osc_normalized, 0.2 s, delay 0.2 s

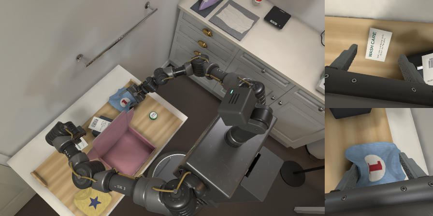R 621 -48 894, 44 58 -69, 85 -1 53, 83. L 651 318 906, 14 -2 -99, -16 -99 0, 88. Base. Camera 171 371 2136, 18 -39 -91, -77 -62 11

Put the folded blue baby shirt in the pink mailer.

[-0.051, 0.003, -0.034, 0.000, 0.000, 0.000, 0.43, 0.000, 0.000, 0.000, 0.000, 0.000, 0.000, -0.60, 0.000, 0.000, 0.000]
